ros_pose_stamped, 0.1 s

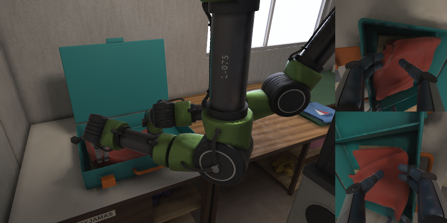R 464 201 113, 36 -2 -93, -93 5 -36, 31, tips 0 -24 145, 12 23 146, -12 23 147. L 474 397 113, 36 -2 -93, 93 -5 36, 33, tips 0 25 146, 12 -24 147, -12 -25 147. Base. Camera -224 456 620, 80 -38 -46, -43 -90 -1
right_pose: {position: {x: 0.4644, y: 0.2012, z: 0.1134}, orientation: {x: -0.676, y: 0.714, z: -0.131, w: 0.125}}
right_gripper: {position: 0.0308}
right_thumb: {thumb_x: 0.0000, thumb_y: -0.0244, thumb_z: 0.1455}
right_index: {index_x: 0.0115, index_y: 0.0235, index_z: 0.1465}
right_middle: {middle_x: -0.0115, middle_y: 0.0235, middle_z: 0.1468}
left_pose: {position: {x: 0.4741, y: 0.3969, z: 0.1128}, orientation: {x: 0.714, y: 0.676, z: 0.128, w: 0.134}}
left_gripper: {position: 0.0326}
left_thumb: {thumb_x: 0.0000, thumb_y: 0.0253, thumb_z: 0.1455}
left_index: {index_x: 0.0115, index_y: -0.0243, index_z: 0.1469}
left_middle: {middle_x: -0.0115, middle_y: -0.0246, middle_z: 0.1466}
base: {forward: 0.0000, left: 0.0000, turn_left: 0.000}

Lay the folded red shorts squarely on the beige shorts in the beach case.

right_pose: {position: {x: 0.4591, y: 0.2011, z: 0.1179}, orientation: {x: -0.677, y: 0.715, z: -0.126, w: 0.119}}
right_gripper: {position: 0.0389}
right_thumb: {thumb_x: 0.0000, thumb_y: -0.0286, thumb_z: 0.1454}
right_index: {index_x: 0.0115, index_y: 0.0278, index_z: 0.1465}
right_middle: {middle_x: -0.0115, middle_y: 0.0278, middle_z: 0.1468}
left_pose: {position: {x: 0.4688, y: 0.3968, z: 0.1177}, orientation: {x: 0.715, y: 0.677, z: 0.121, w: 0.128}}
left_gripper: {position: 0.0398}
left_thumb: {thumb_x: 0.0000, thumb_y: 0.0294, thumb_z: 0.1455}
left_index: {index_x: 0.0115, index_y: -0.0271, index_z: 0.1468}
left_middle: {middle_x: -0.0115, middle_y: -0.0282, middle_z: 0.1466}
base: {forward: 0.0000, left: 0.0001, turn_left: 0.000}
